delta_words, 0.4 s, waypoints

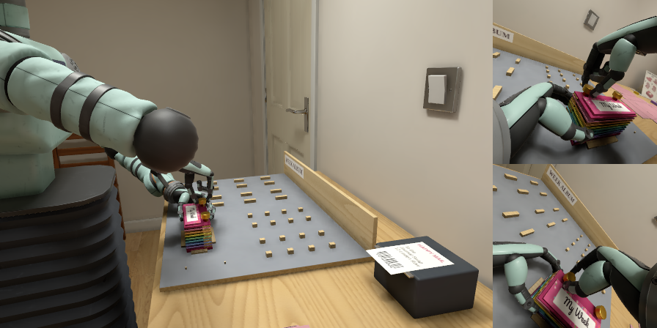R -125 299 774, 0 100 0, 96 0 27, 6, tips 13 27 104, 13 54 105, 5 37 53. L -144 346 781, 17 34 -92, -98 0 -18, 51, tips 12 -6 105, 18 -70 105, 3 -70 106. Base. Camera 392, -1 27 96, 100 4 0

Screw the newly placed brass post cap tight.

R right 0 open 7t494496500i505504500m500500502 L right 0 tipaway 0 close 15t501484499i499511499m500507499 B500500500
